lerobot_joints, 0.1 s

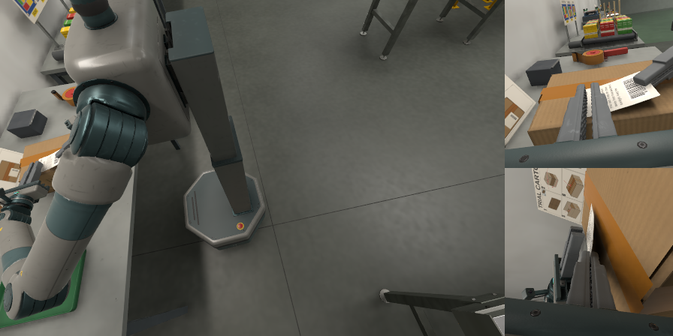R joints 11 43 -54 129 -24 -37 -24, 538 -89 152, 83 51 -23, -26 -2 -97, 0. L joints 51 32 -77 84 -31 31 -97, 622 -58 157, 10 -98 -17, -99 -10 0, 8. Torso joints 806. Base. Camera -153 550 840, -7 -48 -88, -97 24 -5
{"right_j1.pos": 11.4, "right_j2.pos": 43.5, "right_j3.pos": -53.9, "right_j4.pos": 128.9, "right_j5.pos": -23.5, "right_j6.pos": -37.0, "right_j7.pos": -23.8, "right_grip.pos": 0, "left_j1.pos": 51.2, "left_j2.pos": 31.6, "left_j3.pos": -77.4, "left_j4.pos": 84.2, "left_j5.pos": -31.1, "left_j6.pos": 31.4, "left_j7.pos": -97.1, "left_grip.pos": 6, "t1.pos": 806.1, "forward.pos": 0.0, "left.pos": 0.0, "turn_left.pos": 0.0}

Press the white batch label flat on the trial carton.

{"right_j1.pos": 11.4, "right_j2.pos": 43.4, "right_j3.pos": -54.0, "right_j4.pos": 128.9, "right_j5.pos": -23.5, "right_j6.pos": -37.1, "right_j7.pos": -23.8, "right_grip.pos": 0, "left_j1.pos": 50.1, "left_j2.pos": 30.2, "left_j3.pos": -77.1, "left_j4.pos": 82.6, "left_j5.pos": -31.4, "left_j6.pos": 31.5, "left_j7.pos": -98.1, "left_grip.pos": 7, "t1.pos": 806.2, "forward.pos": 0.0, "left.pos": 0.0, "turn_left.pos": 0.0}
